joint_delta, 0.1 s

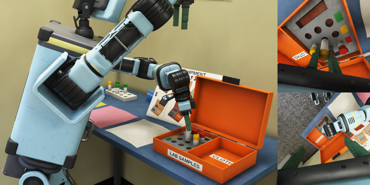R joints 153 9 -89 62 -53 115 -118, 429 -45 534, 0 0 -100, 0 100 0, 110. L joints 96 11 -82 93 63 -90 67, 499 -19 112, 25 -5 -97, 21 98 1, 24. Torso joints 465. Base. Camera 93 -1263 636, 15 95 -28, 99 -15 2

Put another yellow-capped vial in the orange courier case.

L498498499496498502499490 B500500500
